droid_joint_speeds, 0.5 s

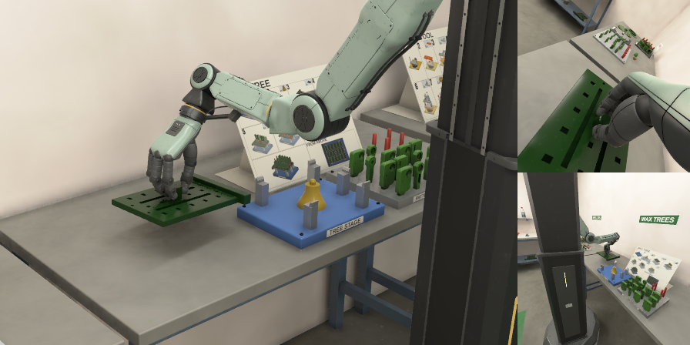R joints 75 29 67 37 -95 -88, 341 -497 98, 0 0 -100, 96 29 0, 18, tips 20 36 149, 28 73 150, 4 73 150, -16 67 146. Torso joints 781. Base. Camera 1060 1113 863, -47 -80 -38, -87 50 2

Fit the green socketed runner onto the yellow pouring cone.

[0.03, -0.06, 0.20, 0.00, -0.06, 0.15, 0.97, 0.000, 0.000, 0.000, 0.000, 0.000, 0.000, 0.000, 0.000, 0.000, 0.000, 0.000, 0.000, 0.000, 0.000, 0.000, 0.000]
